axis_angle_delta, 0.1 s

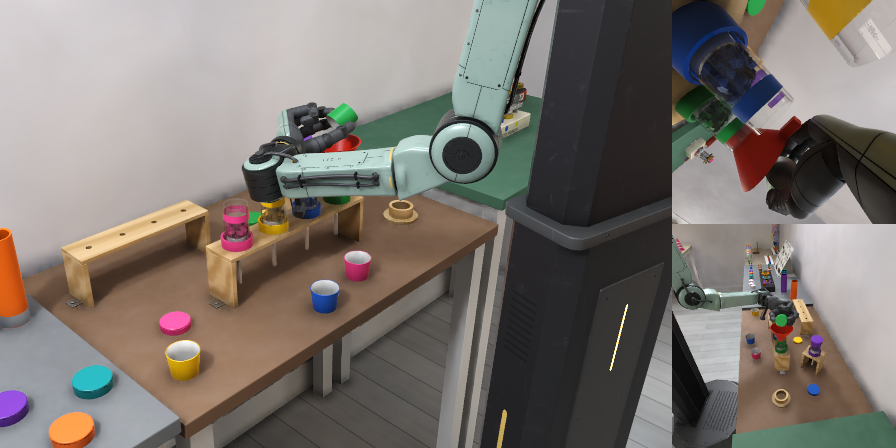R 490 17 271, 2 -99 17, 100 2 -1, 44, tips 20 24 149, 31 86 150, 8 87 150, -13 51 67. Camera -603 738 733, 74 -49 -47, -54 -84 2

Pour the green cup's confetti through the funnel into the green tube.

position: 0.0 -0.1 0.0; rotation: 1.00 -0.02 0.00 1.0; gripper: 2.9; thumb: 0.1 1.0 -0.1; index: -0.1 -0.4 -0.1; middle: 0.0 -0.6 -0.2; ring: 0.0 0.0 0.0
